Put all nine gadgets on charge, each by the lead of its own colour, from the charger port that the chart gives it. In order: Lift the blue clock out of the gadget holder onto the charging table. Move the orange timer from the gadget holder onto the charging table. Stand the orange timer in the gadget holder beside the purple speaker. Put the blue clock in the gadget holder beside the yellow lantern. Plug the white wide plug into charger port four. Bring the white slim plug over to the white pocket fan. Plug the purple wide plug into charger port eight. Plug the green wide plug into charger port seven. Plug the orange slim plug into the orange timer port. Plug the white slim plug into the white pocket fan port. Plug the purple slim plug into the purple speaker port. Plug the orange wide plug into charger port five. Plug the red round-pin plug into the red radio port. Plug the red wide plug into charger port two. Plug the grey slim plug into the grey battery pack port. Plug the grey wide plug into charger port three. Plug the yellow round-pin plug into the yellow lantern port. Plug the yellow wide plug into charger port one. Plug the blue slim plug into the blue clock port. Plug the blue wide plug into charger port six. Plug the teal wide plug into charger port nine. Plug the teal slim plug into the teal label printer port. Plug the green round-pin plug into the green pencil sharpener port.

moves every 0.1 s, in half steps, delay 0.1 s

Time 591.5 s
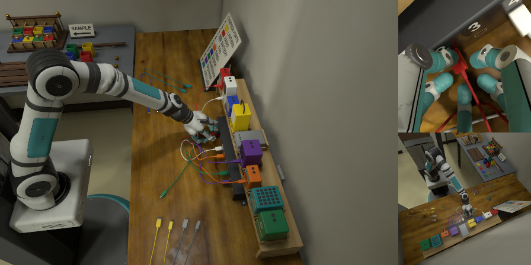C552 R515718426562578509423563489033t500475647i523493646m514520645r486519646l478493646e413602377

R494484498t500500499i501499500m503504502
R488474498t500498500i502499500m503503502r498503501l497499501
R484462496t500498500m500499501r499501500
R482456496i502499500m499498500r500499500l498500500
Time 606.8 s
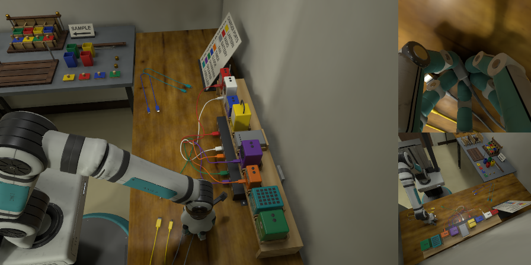C552 R501720328498600503470502405019t500476645i513496647m508511647r491513647l486496647e419599324

Ri499500499m500500499r503495499l501500499
Rr503495500
hold
Ri495502499m497496499r502498499l505501499
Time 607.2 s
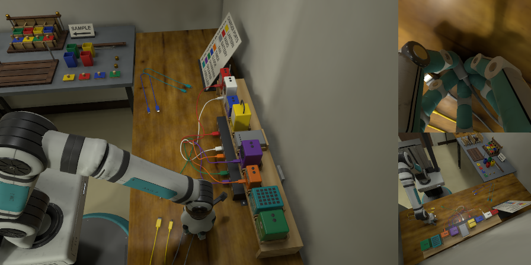C552 R501720327498600503470502405017t500476645i513496647m508511647r493510648l486495647e419599324

Rr501498498
hold
Rt500499501i495501498
hold
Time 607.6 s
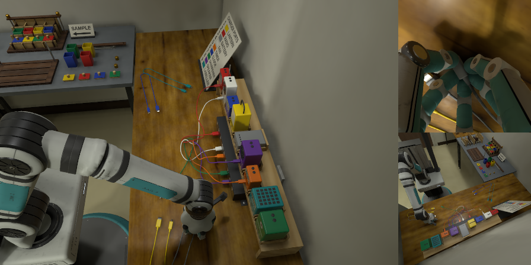C552 R501720327498600503470502405017t500476645i512496648m507510648r492510648l487496648e419599324

R498506500500500500500
R496506500500500498500
hold
R498506500498500498500
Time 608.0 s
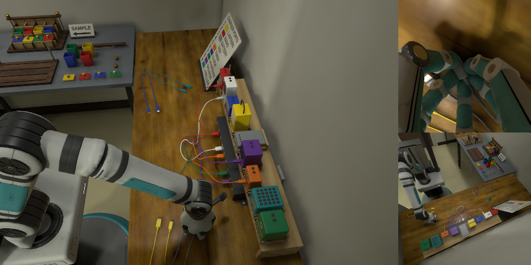C552 R501720327500600503470503405017t500476645i512496648m507510648r492510648l487496648e418599323

hold
R496506500500500498500
hold
hold
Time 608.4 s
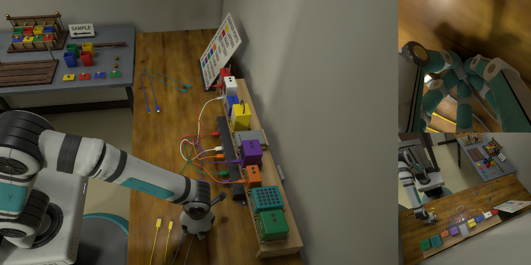C552 R501720327501600503470503405017t500476645i512496648m507510648r492510648l487496648e417599323

hold
R496496496t500502499i491503495m495493495r505494495l509503495
R496488492t500505498i487504492m493489493r508490493l513504492
R494482484498500500500t500506498i486505492m492489493r508490493l514505492
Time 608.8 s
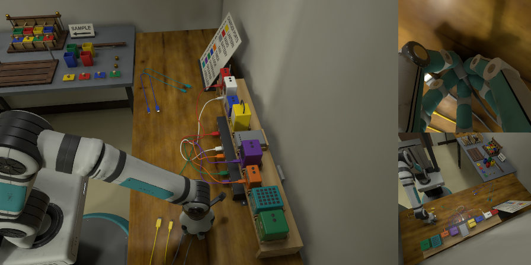C552 R501719327501600503470503405014t500477645i511496648m506509647r493509647l487496648e417598323

R491478476i486505492
R489478468m493490493
R489480466
R493486478t500505498
